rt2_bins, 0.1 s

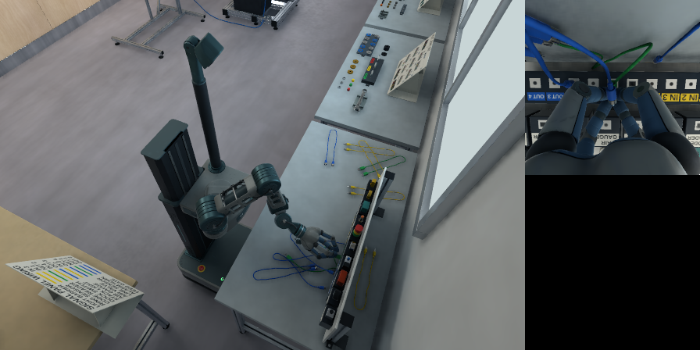R 623 1 87, 94 0 -34, 24 71 66, 9, tips 0 -15 156, 13 0 156, 0 14 156, -14 0 156. Base. Camera 589 -611 1385, -27 53 -81, 90 44 -1

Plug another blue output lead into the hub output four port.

0 128 128 128 128 128 128 241 128 128 128 128 128 128 128 128 128 128 128 128 128 128 128
